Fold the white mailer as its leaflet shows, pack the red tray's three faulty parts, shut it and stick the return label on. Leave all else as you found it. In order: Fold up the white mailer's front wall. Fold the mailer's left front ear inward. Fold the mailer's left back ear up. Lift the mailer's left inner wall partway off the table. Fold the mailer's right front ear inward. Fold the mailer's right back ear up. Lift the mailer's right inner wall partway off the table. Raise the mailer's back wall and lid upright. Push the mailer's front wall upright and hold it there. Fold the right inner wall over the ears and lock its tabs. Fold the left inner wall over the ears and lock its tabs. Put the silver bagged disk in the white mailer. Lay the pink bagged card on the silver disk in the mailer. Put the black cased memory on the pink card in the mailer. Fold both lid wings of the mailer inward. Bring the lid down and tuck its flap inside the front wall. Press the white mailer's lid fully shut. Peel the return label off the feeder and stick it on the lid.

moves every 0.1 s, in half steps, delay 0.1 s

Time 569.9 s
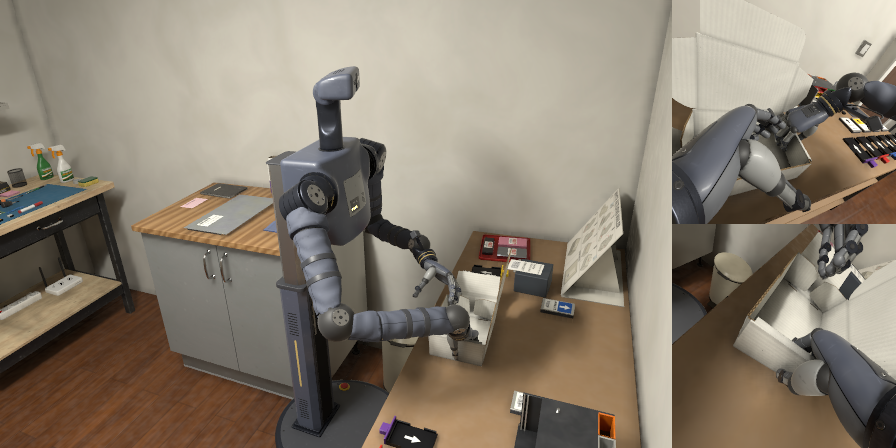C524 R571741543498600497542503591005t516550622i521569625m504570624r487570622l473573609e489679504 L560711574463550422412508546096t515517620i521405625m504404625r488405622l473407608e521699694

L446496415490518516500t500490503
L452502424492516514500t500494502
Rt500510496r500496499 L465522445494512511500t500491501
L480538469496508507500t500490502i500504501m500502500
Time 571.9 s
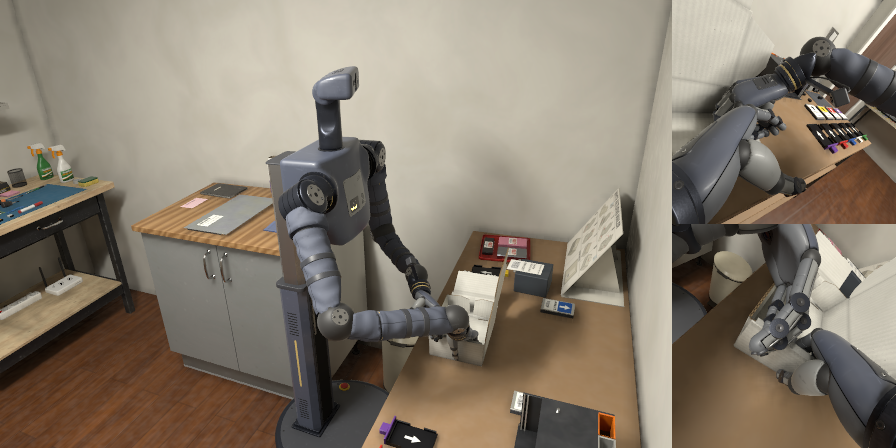C524 R571742543498600497543504590005t515550622i521569625m504570624r487570621l473573609e489679504 L545721552446538425420505559070t515496625i521411626m504411625r487404621l485411608e530703679

L513446541t500491500i500504500m500505500r501512500l490501500
Ri500492498m500497499r500497499 L525448565501502501500t500497500i500504500m500504500r500504500l496498499
L538462581506506494500t500498500r500505500l498494498
L544476575508512486500i500502500m500501500l499492498
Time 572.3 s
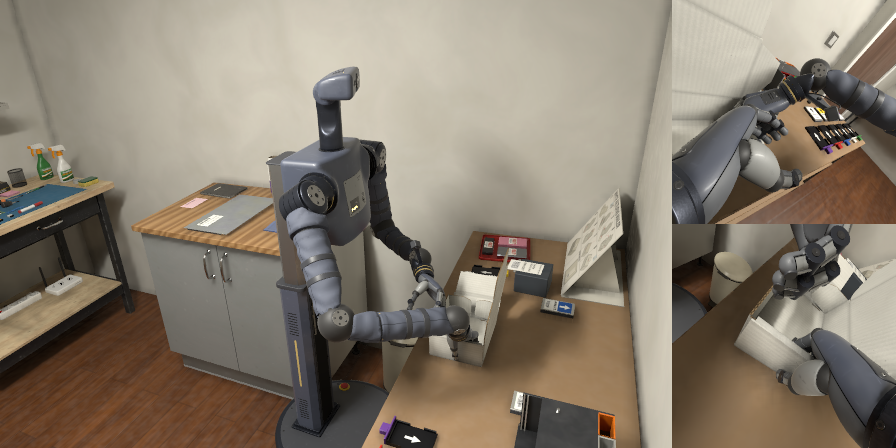C524 R571742542498600497543504590005t515549622i521569625m504570623r488569621l473573609e489679504 L549711563444538426421501561052t515487625i521419626m504419625r487417622l474418611e530701687

L541482555511518477500t500491499i500505500m500503500
L535486538514520475500t500498500i500502500m500501500l499503499
L533488530516520473500t500492499i500505499m500503499l499507500
L531492528514520472500t500503500i500498500m500499500
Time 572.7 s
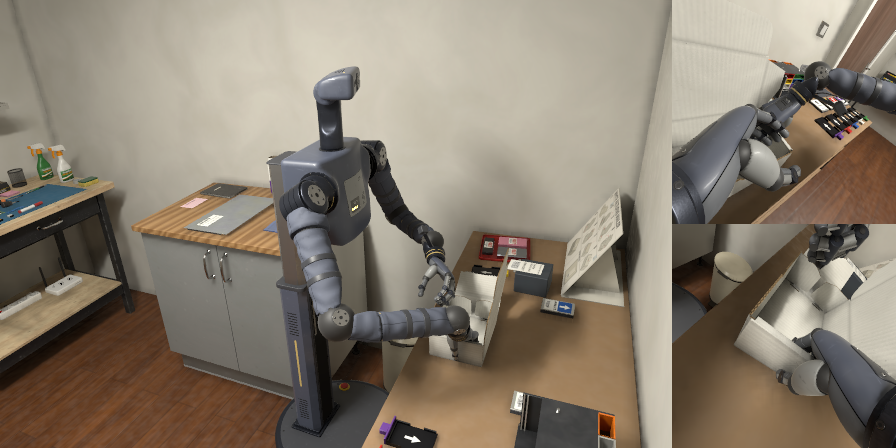C524 R571742542498600497543504590005t515549622i521569625m504569623r487569620l473573609e489679504 L558708575443554438430508571045t515482624i521423626m504422625r487420622l473415610e545693699

L531492528514520472500
L531492528516520473500
L530490530516520473500
L530490530514520472500
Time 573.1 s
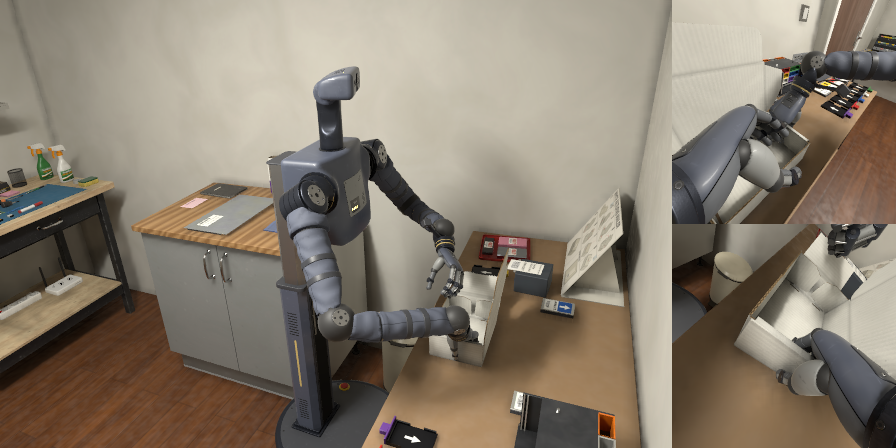C524 R571742542498600497543504590005t515549622i521569625m504569623r487569620l473573609e489679504 L565707582449572453444513582048t515484624i521421626m504421625r487420622l472419609e557685702

L531492528514522472500
L531492528514522472500
L531494531513520473500
L534494537513522473500
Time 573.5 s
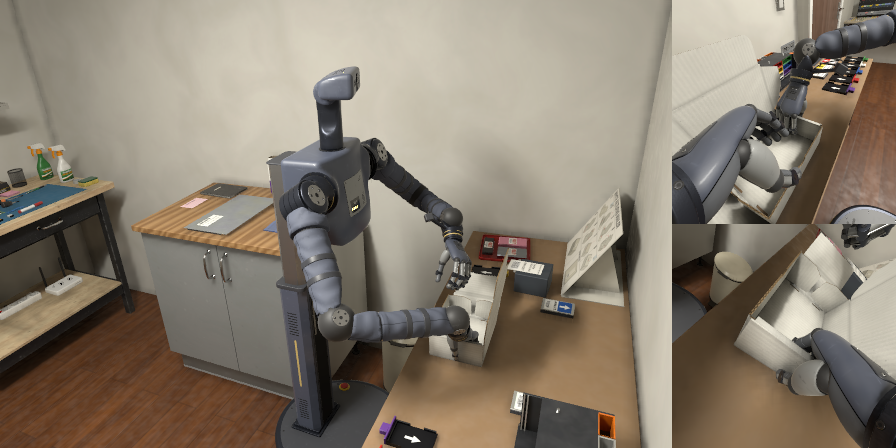C524 R571742542498600497543504590005t515549622i521569625m504569623r487569620l473573609e489679504 L572705589460586469460515591048t515485624i521421626m504421625r487420622l472419609e566677704

L538496541510524473500
L545498545506526475500
L551502554504528476500
L557506562501530479500
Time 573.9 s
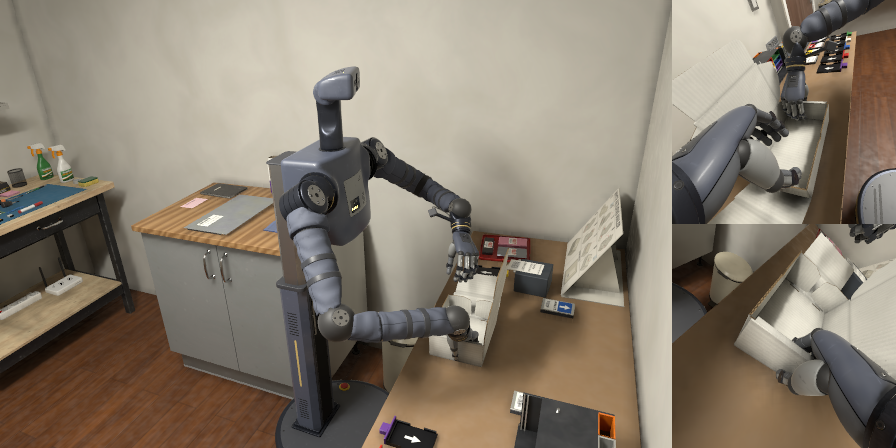C524 R571742542498600497543504590005t515549622i521569625m504569623r487569620l473573609e489679504 L581705599473594480481515597048t515485624i521421626m504421625r487420622l472419609e571669708

L561508569497532483500
L565510574496532484500
L567512575494534483500
L567514575494534483500
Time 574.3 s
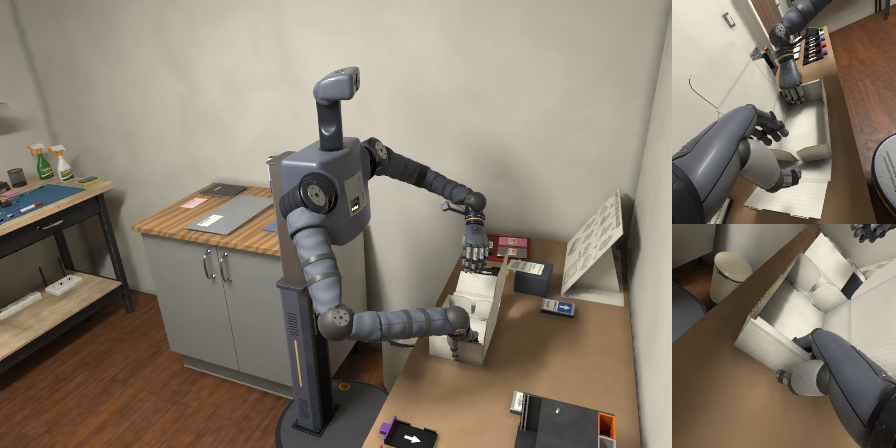C524 R571742542498600497543504590005t515549623i521569625m504569623r487569620l473573609e489679504 L595707615482597484506518598048t515485624i521421626m504421625r487420622l472419609e571661715

L565512574493534484500
L567512575494534486500
L567512575496534484500
L548508554496526487500
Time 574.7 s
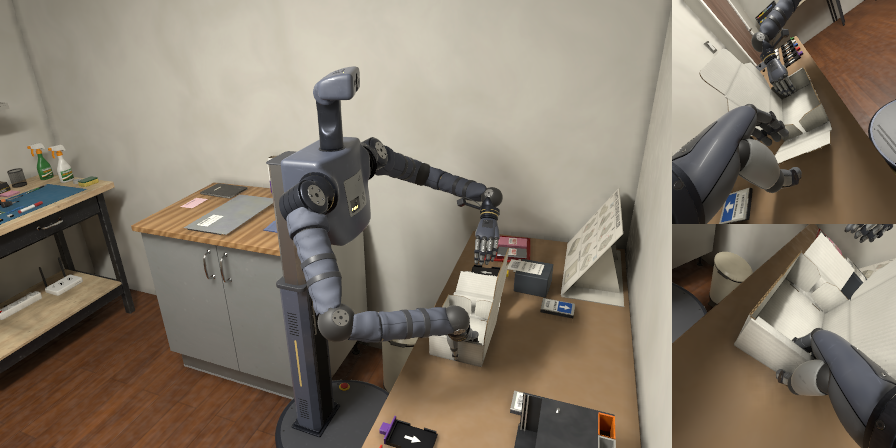C524 R571742542498600497543504590005t515549622i521569625m504569623r487569620l473573609e489679504 L608709629488598482529521593048t515485624i521421626m504421625r487420622l472419609e571660716

L521504521
L504502501
hold
hold
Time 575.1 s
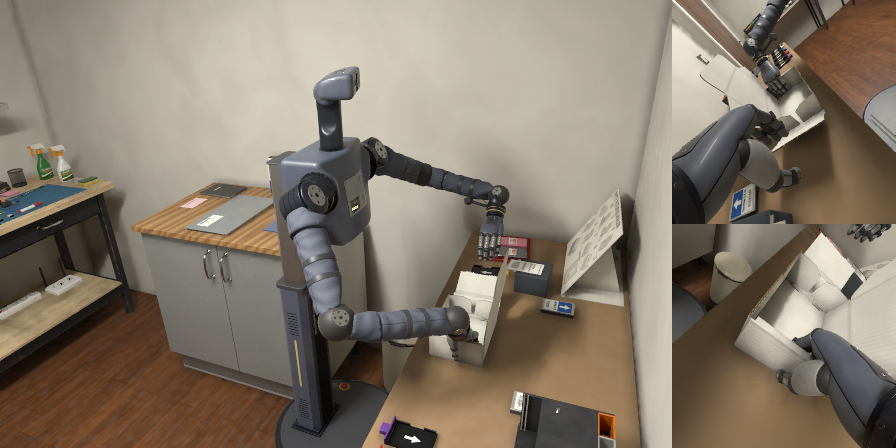C524 R571742542498600497543504590005t515549623i521569625m504569623r487569620l473573609e489679504 L614710637491598481541521589048t515485624i521421626m504421625r487420622l472419609e572660714

hold
L500500500
L499498501
L499498501
hold
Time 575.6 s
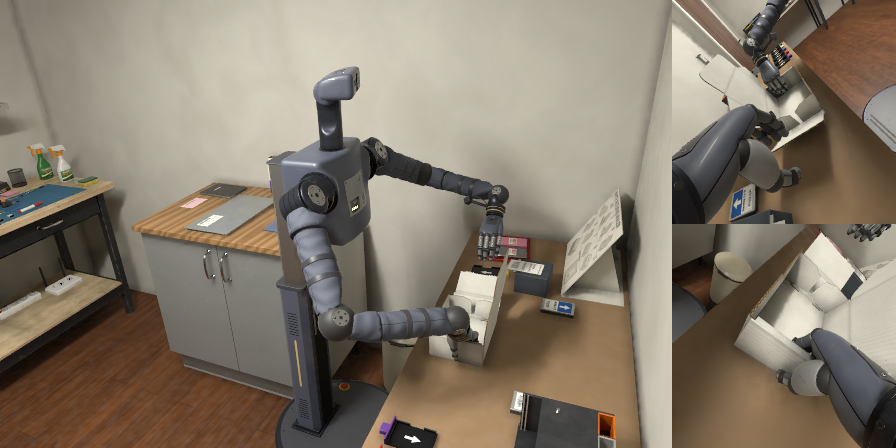C524 R571742542498600497543504590005t515549623i521569625m504569623r487569620l473573609e489679504 L614710637491598482541520589048t515485624i521421626m504421625r487420622l472419609e572659715

hold
Rt501510496i499492498m500496499r501497499 L504538499501502499500
L510576499
L510588493500502500500
L507576490500502500500
